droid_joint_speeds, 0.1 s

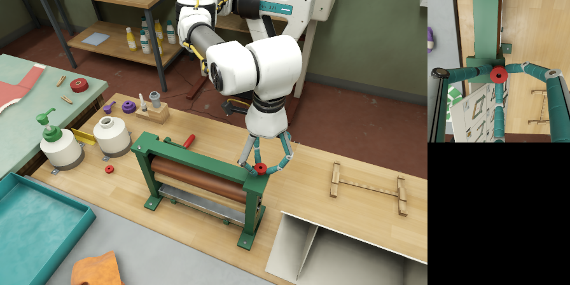R joints 109 -9 -89 36 -81 100 71, 631 167 263, 0 0 -100, -91 42 0, 24, tips 0 -18 199, 16 9 199, -15 10 199. Torso joints 289. Base. Camera 1041 282 830, -58 -33 -75, -45 89 -5

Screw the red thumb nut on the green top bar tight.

[0.00, 0.04, -0.02, 0.06, 0.05, -0.04, 2.27, 0.95, 0.000, 0.000, 0.000, 0.000, 0.000, 0.000, 0.000, 0.000, 0.000, 0.000, 0.000, 0.000, 0.00]
